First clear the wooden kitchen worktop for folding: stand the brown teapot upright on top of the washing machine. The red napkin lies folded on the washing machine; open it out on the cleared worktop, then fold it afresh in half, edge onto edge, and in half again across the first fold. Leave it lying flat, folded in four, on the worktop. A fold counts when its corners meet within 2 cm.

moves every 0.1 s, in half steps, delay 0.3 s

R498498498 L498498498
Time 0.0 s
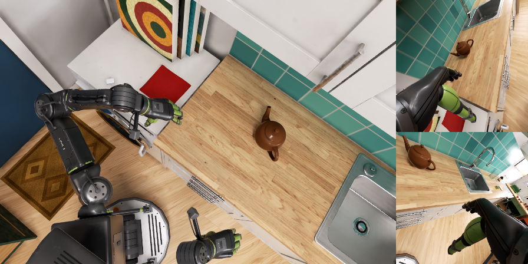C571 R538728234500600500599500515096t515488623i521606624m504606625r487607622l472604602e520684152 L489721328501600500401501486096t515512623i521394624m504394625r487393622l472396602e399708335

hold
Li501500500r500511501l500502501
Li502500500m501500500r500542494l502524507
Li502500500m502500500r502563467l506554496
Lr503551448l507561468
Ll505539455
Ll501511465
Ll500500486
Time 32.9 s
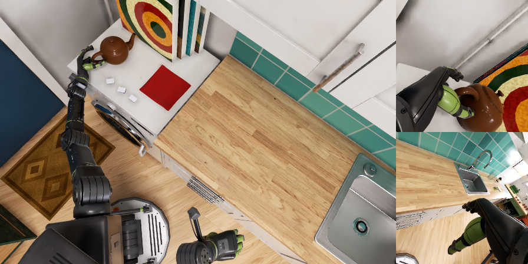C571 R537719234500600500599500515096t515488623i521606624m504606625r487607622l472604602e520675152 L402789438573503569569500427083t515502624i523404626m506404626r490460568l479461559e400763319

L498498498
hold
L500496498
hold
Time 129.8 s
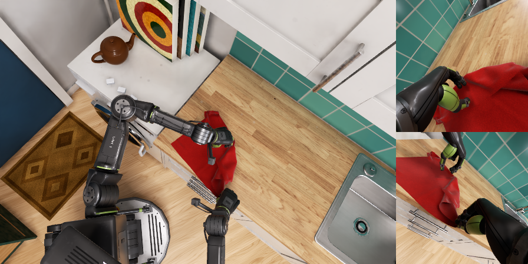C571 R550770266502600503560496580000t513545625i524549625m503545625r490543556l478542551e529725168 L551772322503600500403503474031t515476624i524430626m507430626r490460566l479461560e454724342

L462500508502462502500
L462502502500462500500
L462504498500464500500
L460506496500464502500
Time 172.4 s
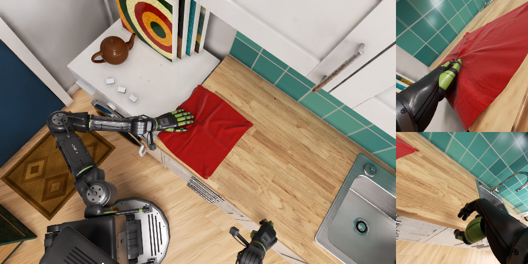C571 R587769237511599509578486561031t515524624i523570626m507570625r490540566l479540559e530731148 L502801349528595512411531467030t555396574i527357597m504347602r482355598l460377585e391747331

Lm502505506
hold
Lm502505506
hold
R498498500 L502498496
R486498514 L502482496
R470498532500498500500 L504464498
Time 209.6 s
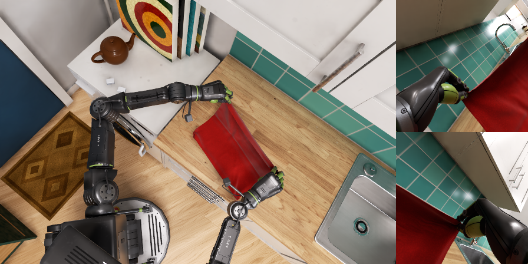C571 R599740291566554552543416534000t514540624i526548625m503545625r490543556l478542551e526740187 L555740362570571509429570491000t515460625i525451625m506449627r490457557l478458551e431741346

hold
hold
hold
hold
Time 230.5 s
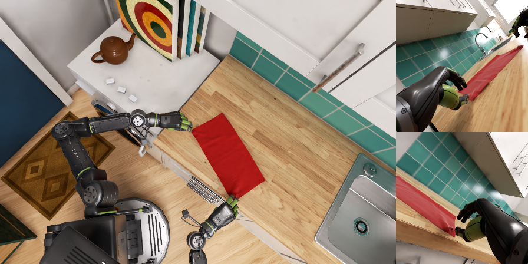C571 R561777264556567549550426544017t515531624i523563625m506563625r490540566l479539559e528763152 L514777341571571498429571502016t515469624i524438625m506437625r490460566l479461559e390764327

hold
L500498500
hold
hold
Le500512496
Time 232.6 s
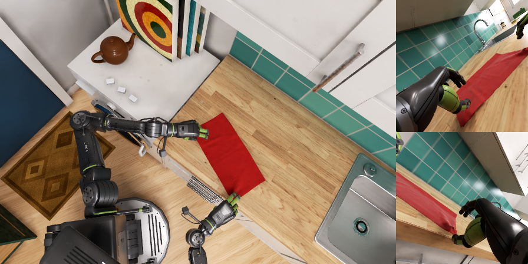C571 R561778265555571545555429545055t515512624i524582625m506582625r490540566l479539559e529762155 L531772329556583502418556490037t515479624i524427625m506427625r490460566l479461559e410759340

R496502502498504504500 L586496435490488516500
R496502502498504504500 L586496437490488516500
R498504500496504504500 L584496437490488516500
R500502502496504504500 L584498439490488516500
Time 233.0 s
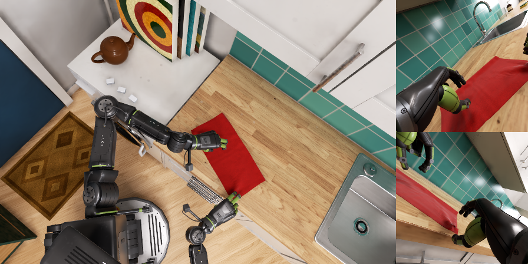C571 R561779266553575541559433545055t515512624i524582625m506582625r490540566l479539559e529761158 L549770316542591501412541478038t515479624i524427625m506427625r490460566l479461559e439735346

R498502502496504504500 L584498439490488516500e614458437
R498502502496504504500 L584496439492488516500
R498504500498502504500 L582500439492490516500
R496506502498502506500 L576506439492490514500
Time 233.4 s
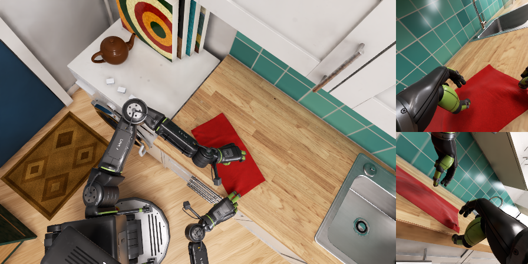C571 R561781267552577537563436545055t515512624i524582625m506582625r490540566l479539559e529761160 L568770302529596497410527467038t515479624i524427625m506427625r490460566l479461559e467723337

R498508502496502504500 L568512443492490512500
R498508502496502504500e500496512 L560516450494492512500
R498506502498504504500e500496512 L548516460496494508500
R498504500e500498508 L532510470498494504500
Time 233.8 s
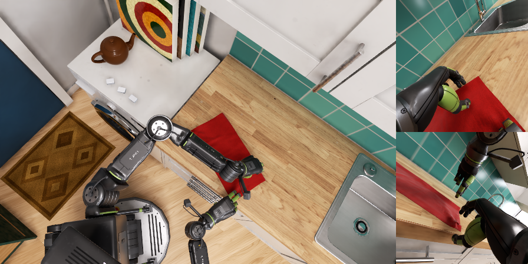C571 R561782267549580534566440545055t515512624i524582625m506582625r490540566l479539559e529760162 L586771289517598493410512458038t515479624i524427625m506427625r490460566l479461559e489718321

L514504484
hold
L500496498500500500500
R498498500
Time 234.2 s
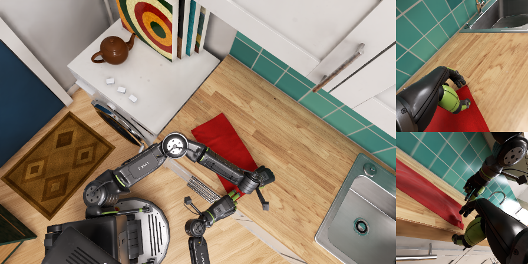C571 R561785268548582532569443545055t515512624i524582625m506582625r490540566l479539559e529760165 L597775280510599490412504452038t515479624i524427625m506427625r490460566l479461559e501721308

hold
hold
R498502498
R498510498
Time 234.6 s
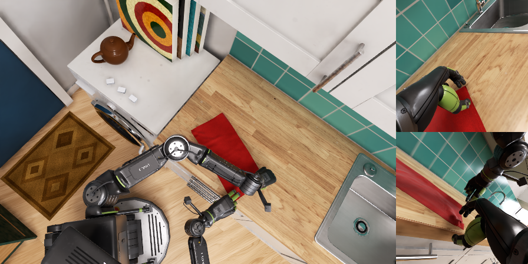C571 R561785268548582532568442545055t515512624i524582625m506582625r490540566l479539559e529760165 L598775279509599490412503452038t515479624i524427625m506427625r490460566l479461559e502722306

R498516498
R500520500
R500524500
R498522500
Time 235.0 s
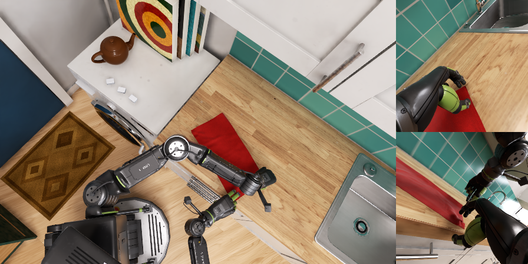C571 R561786268548582532568442545055t515512624i524582625m506582625r490540566l479539559e529761165 L598775279509599490412503452038t515479624i524427625m506427625r490460566l479461559e502722306

R498514496500500500500
R498506492
R498500484
R498500476
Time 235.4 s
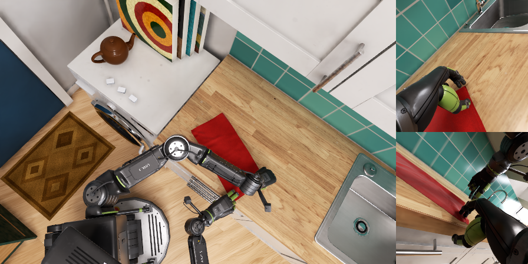C571 R561791269548582532568442545055t515512624i524582625m506582625r490540566l479539559e528764165 L598775279509599490412503452038t515479624i524427625m506427625r490460566l479461559e502722306

R496500472
R498498472e502496476
R498498474e502494478
R498498472e502494476
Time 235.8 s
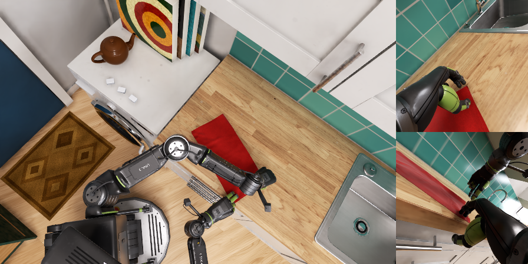C571 R561792266548582532568442545056t515512624i524582625m506582625r490540566l479539559e528765162 L598775279509599490412503452038t515479624i524427625m506427625r490460566l479461559e502722306

R496500474
R496500478
R496500484
R498498492
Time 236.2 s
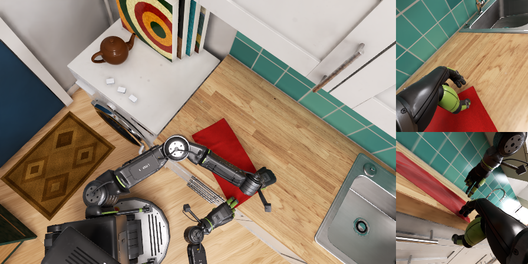C571 R561792260548582532568442545056t515512624i524582625m506582625r490540566l479539559e528764157 L598775279509599490412503452038t515479624i524427625m506427625r490460566l479461559e502722306

Rm501498501
hold
hold
hold
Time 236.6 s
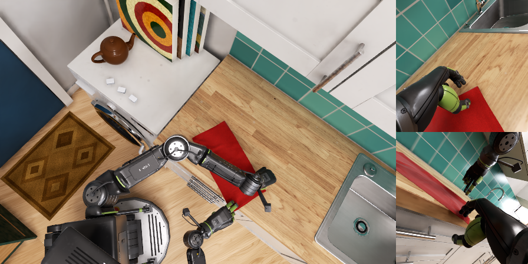C571 R560792257548582532568442545056t515512624i524582625m506583625r490540566l479539559e528764154 L598775279509599490412503452038t515479624i524427625m506427625r490460566l479461559e502722306

hold
Rm499499499 L506504494500500504500
L514510490500502508500
L522520484502502512500
L526526482502502516500
L520526484502502512500
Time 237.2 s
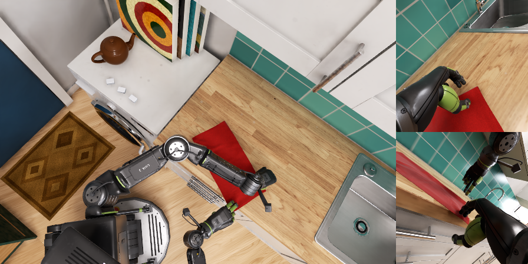C571 R560792257548582531568442545055t515512624i524582625m507582626r490540566l479539559e528764154 L598776279508599490412502452038t515479624i524427625m506427625r490460566l479461559e502722305

L508522490500502506500
L500522496500500502500
L498520500
Rm500498500 L498516500
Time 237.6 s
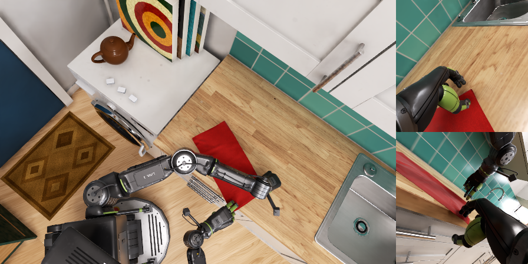C571 R561792257548582532568442545055t515512624i524582625m506582625r490540566l479539559e528764154 L603781276498600491412494454038t515479624i524427625m506427625r490460566l479461559e509728295

L498510498e502500494
L498506498e502500494
Lm500499501
hold
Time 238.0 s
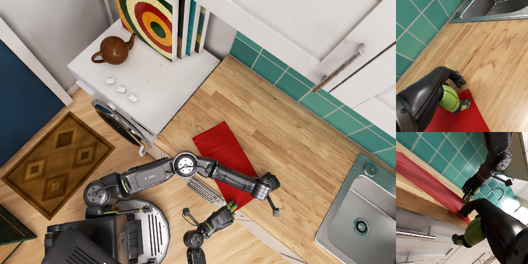C571 R560792257548582531568442545055t515512624i523582625m506582625r490540566l479539559e528764154 L604786275497600490412493454038t515479624i524427625m506427625r490460566l479461559e510731294

hold
R500498500502500498500t500505500i500495500m500495500 L496500498t500495500i500504500m500504501
R500498500504500496500 L496500498500500502500
R500496500504500494500t500505500i500495500m500495500 L494500496500500504500i500504500m500505500
R500496500504500492500t500504500i500495500m500495500 Lt500496500i500504500m500505500
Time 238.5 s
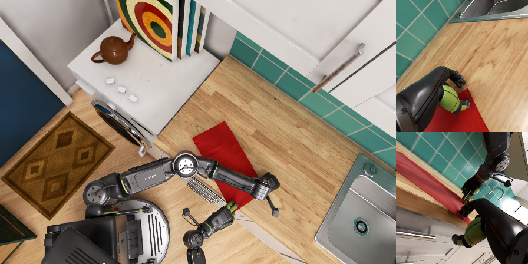C571 R560792257548582532568442545055t515512624i523582625m506582625r490540566l479539559e528764154 L604787275497600491412493454037t515480624i524427625m506428625r490460566l479461559e510730293

R500494500506500490500t500504500i500495500m500495500 L494500496498500504500t500496500i500504500m500505500
R500494500506500490500t500504500i500495500m500495500 L492500498i500504500m500505500
R500494500506498492500t500504500i500495500m500495500 L492500498t500496500i500505500m500505500
R502492500506500492500t500504500i500496500m500495500 L494498498500500502500t500496500i500505500m500504500
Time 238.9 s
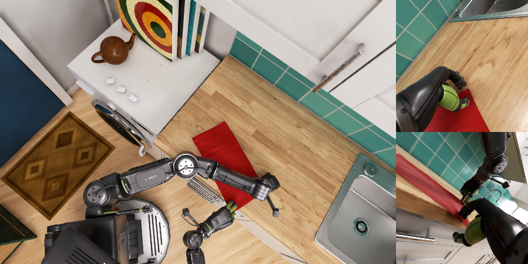C571 R561792257552579534566438543044t515517624i524576625m506576625r490540566l479539559e528766154 L603787275496600491412492454027t515474624i524432625m506433625r490460566l479461559e510730293

R502494500506500492500t500504500i500496500m500495500 L494498498500500504500t500496500i500505500m500504500
R500494500506500492500t500504500i500496500m500495500 L494498496t500496500i500505500m500504500
R500494500506500490500t500504500i500496500m500495500 L494498496498502504500t500496500i500505500m500504500
R500494500506500490500t500504500i500495500m500495500 L494498496t500496500i500505500m500504500
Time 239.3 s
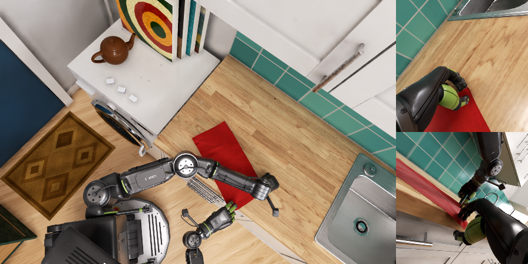C571 R562790258557573537561432540033t515522624i524570625m506570625r490540566l479539559e527768153 L602787275494599490412490454016t515470624i524437625m506439625r490460566l479461559e510730293

R500494500506500492500t500505500i500495500m500495500 L494498498500500502500t500496500i500505500m500505500
R500494500506500492500t499505500i500495500m500495500 L494498498500500502500t500496500i500505500m500505500
R502496500506500492500t499505500i500495500m500495500 Lt500496500i500505500m500505500
R502498502504500494500t500505500i500495500m500495500 Lt500496500i500505499m500505500
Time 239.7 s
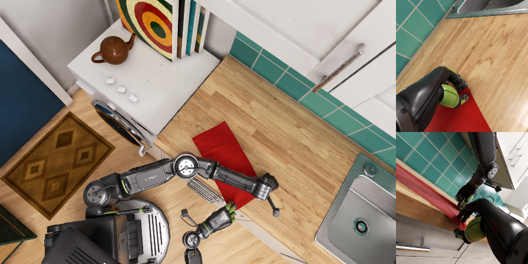C571 R562789258562568540556426537023t516526624i524565625m506564625r490540566l479539559e526771153 L602787274491599489412487455006t515465624i524443625m506444625r490460566l479461559e510730292

R502498502504500494500t500505500i500495500m500495500 Lt500495500i500506499m500505500
R502498502504500494500t500505500i500495500m500495500e500500502 Lt500493500
R502498500504500494500t500505500i500495500m500495500 Lt500493499i499502500m500502499
R502496500504500494500t500505500i500495500m500495500 Lt500489497i498504499m499506497
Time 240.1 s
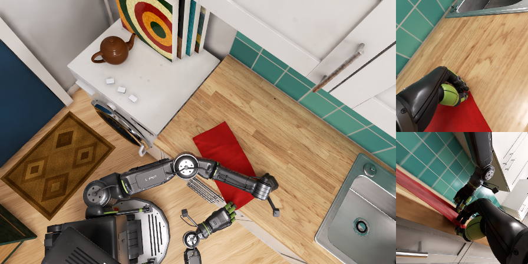C571 R563789259565563543552422534011t515532625i524559625m506557625r490540566l479539559e525773153 L601787274490599489412486455000t515462625i524449626m506449626r490460566l479461559e510730292

Rt500505500i500494500m500495500 Lt501484495i497506498m499509496r500500497l500500497
R500498500502500498500t500506500i500494499m500495500 Lt501481493i497508497m499510495l501500497
Rt500508499 Lr500500497
Rt500508498i499497499m500496498 Lr500500497l501499498
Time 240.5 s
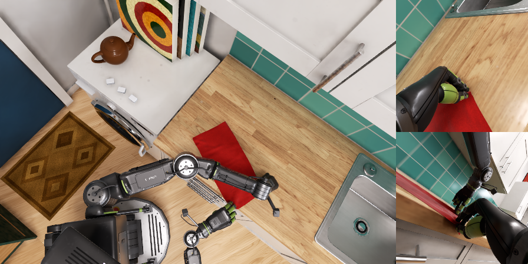C571 R564789259568558544549419532000t515538625i524553626m506552626r490540566l479539559e525773153 L601787274490599489412486455000t515462626i524450626m507450627r490460566l479461559e510730292

Rt501514496i498494498m499493496r500500498l500500499 Lr500500497l500500498
Rt502519494i497492497m499491495r500500497l500500497 Lr500500497l500500498
Rt502519493m499490495 Lr500500497l500500498
Rr500500497l501500497 Ll500499498
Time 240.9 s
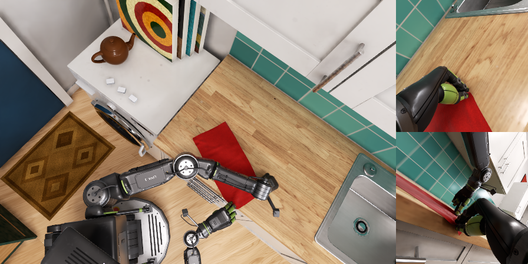C571 R564788259568557545548418531000t515537626i524550626m507550627r490540566l479539559e525774153 L601787274490599489412487455000t515462626i524451625m508450627r490460562l479460556e510730292

Rr500500497 Lr500499498l500499498
Rl501501498 Ll500499498
Rr500500497l500500498 Lr499499499
Rl500500498 Lr499499499l500499499
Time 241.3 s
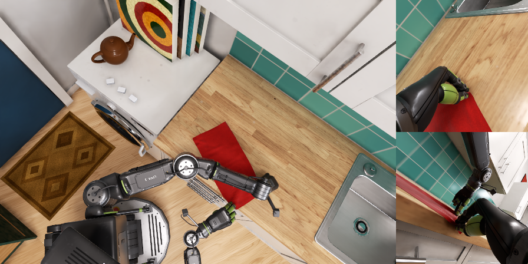C571 R564788259568557545548418531000t515538626i524549625m507550627r490540563l479539556e525774153 L601787274490599489412487455000t515462626i524451625m508450627r491460559l479460553e510730292

Rr500501497l500500498
Rl500501498 Lr500499499
Lr500498499
Rm498492496r499501499
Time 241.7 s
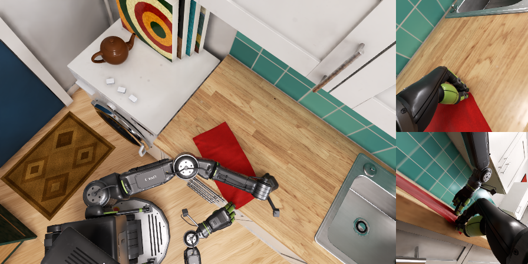C571 R564788259568557545548418531000t515538626i524549625m507550627r490540559l479539553e525774153 L601787274490599489412486455000t515462626i524451625m508450627r490459557l478458551e510730292

R500500498500500498500t501509497i500501500m499500498r499500501l500500501
R498500498t500492499i501516502m500516500r500499504l501499503
R498500498502500496500t500479499i502524501m500524500r500498505l500499506
R498498498t500476499i501525500m499520499r500499507
R496496498504500496500t500484499i499517498m499515499r500500505
R496496498504500496500l500500502
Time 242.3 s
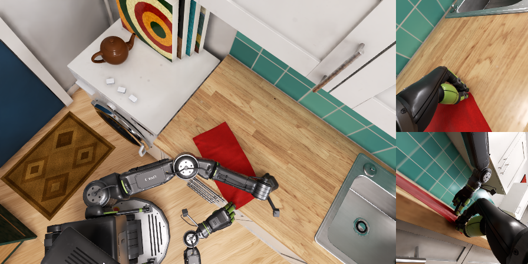C571 R564788259569557545548418531000t515539625i524552626m507553626r490541559l479540553e525774153 L601787274490599489412486455000t515462626i524451625m508450627r490457556l478458551e510730292

R498502496504500494500t500499500
R500504496504500492500l501500502
R502506496506500490500
R502506496508500490500
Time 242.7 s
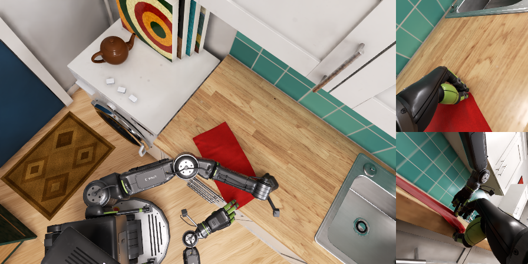C571 R564788259570554546545416529045t515516624i524577625m506576625r490540566l478539558e524775153 L601787274490599489412486455000t515462626i524451625m508450627r490457556l478458551e510730292

R502506496506500490500
R502506496506500490500
R502508496506500490500
R502508496506500490500
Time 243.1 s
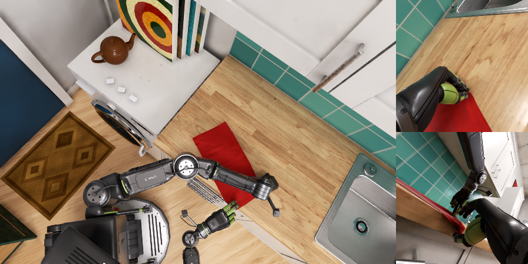C571 R565790258574547548539412525047t515516624i524578625m506578625r490540566l479539560e522778152 L601787274490599489412486455000t515462626i524451625m508450627r490457556l478458551e510730292

R502506496508500490500
R502506496508498492500
R502506496506498492500
R502504496504500492500
